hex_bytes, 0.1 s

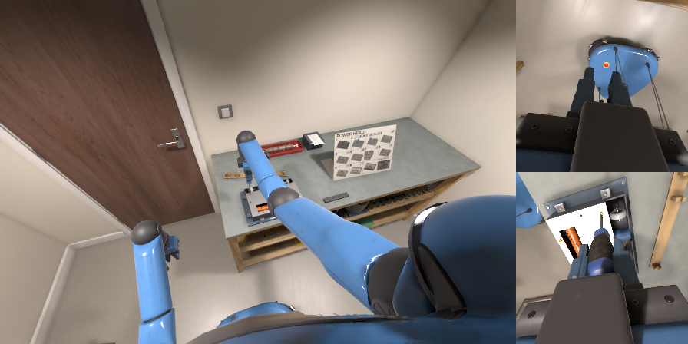R -46 704 588, 1 100 0, -19 0 98, 30. L -331 762 227, 0 100 0, 96 0 27, 22. Base. Head -16 49. Camera 1766, 0 76 66, 100 0 0

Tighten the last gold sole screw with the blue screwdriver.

8057F78057FC8015B2FFB800800800800800800C47800800800800800
